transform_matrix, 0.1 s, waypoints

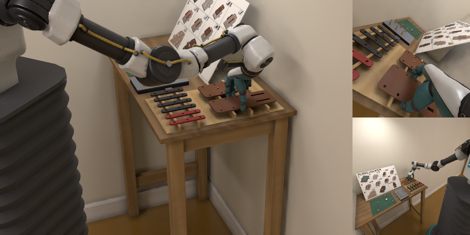R 530 -445 27, 0 0 -100, 67 74 0, 75, tips 15 3 125, 24 93 126, 6 93 125, -10 41 59, -21 40 54. Base. Camera -885 -1052 851, 75 44 -50, 48 -87 -4
matrix: -0.743 0.670 -0.002 0.530 0.670 0.743 0.002 -0.445 0.003 0.001 -1.000 0.027; gripper: 0.075; thumb: 0.015 0.003 0.125; index: 0.024 0.093 0.126; middle: 0.006 0.093 0.125; ring: -0.010 0.041 0.059; little: -0.021 0.040 0.054
base: 0.000 0.000 0.000

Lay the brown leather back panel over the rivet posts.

matrix: -0.741 0.671 0.000 0.530 0.671 0.741 -0.002 -0.445 -0.001 -0.002 -1.000 0.047; gripper: 0.060; thumb: 0.016 0.027 0.123; index: 0.023 0.081 0.126; middle: 0.006 0.079 0.124; ring: -0.010 0.042 0.057; little: -0.021 0.041 0.052
base: 0.000 0.001 0.000
